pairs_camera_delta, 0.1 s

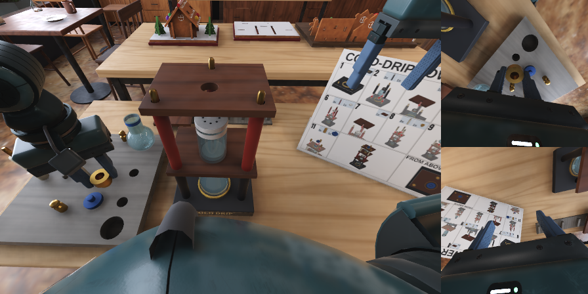R 284 -116 312, -1 66 75, -100 -2 1, 88. L -240 58 356, 0 65 76, -87 38 -32, 34. Base. Head -11 49. Camera 1174, 0 -65 -76

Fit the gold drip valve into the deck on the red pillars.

R: position x=+0 y=+0 z=+0 | L: position x=+11 y=-38 z=-38 rotation rx=-0.1 ry=+0.0 rz=+0.0 grip=-3 | base forward=+0 left=+0 turn_left=+0.0
